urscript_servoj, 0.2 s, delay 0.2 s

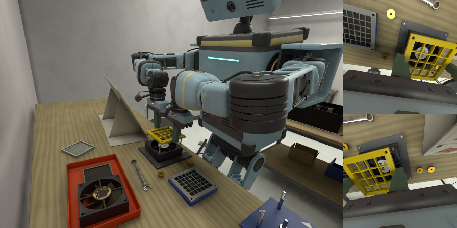R joints 95 37 -98 126 80 -81 83, 323 -115 113, -2 5 -100, 12 -99 -5, 0. L joints 94 20 -98 121 -101 82 -71, 305 22 113, 0 -5 -100, 13 -99 5, 0. Torso joints 505. Base. Camera 626 533 432, -47 -82 -34, -88 47 8
servoj([1.6499, 0.6434, -1.7137, 2.1969, 1.3957, -1.4083, 1.4490]) # right
rq_move(255) # right
servoj([1.6406, 0.3528, -1.7057, 2.1033, -1.7653, 1.4261, -1.2453]) # left
rq_move(255) # left
set_torso([0.505])
set_base([0.000, 0.000, 0.0000])

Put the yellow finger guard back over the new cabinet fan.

servoj([1.6375, 0.6764, -1.7178, 2.2026, 1.3857, -1.3892, 1.4205]) # right
servoj([1.6254, 0.3165, -1.7075, 2.0759, -1.7893, 1.4083, -1.2362]) # left
set_base([0.000, 0.000, 0.0001])
